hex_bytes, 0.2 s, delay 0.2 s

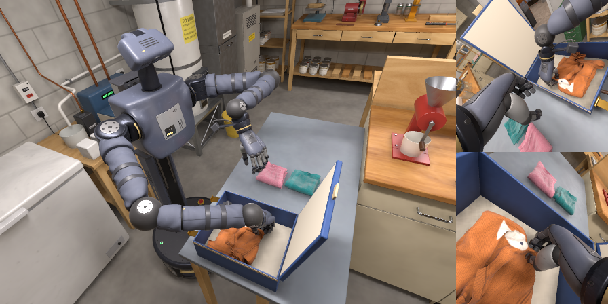R 45 827 499, -8 99 -13, 51 15 85, 6, tips 16 38 123, 21 59 124, 4 60 125, -13 56 122, -27 58 109. L 34 622 648, 0 100 -1, -51 0 86, 40, tips 15 -19 124, 21 -74 126, 4 -74 125, -12 -74 122, -27 -77 109. Base. Camera 854, -6 64 77, 100 9 0

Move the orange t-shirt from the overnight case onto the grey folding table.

7EC7D47897D2809814FFF800800800800800800800800800800800800800800800800800800800800800963800800800800800800800800800800800800800800800800800800
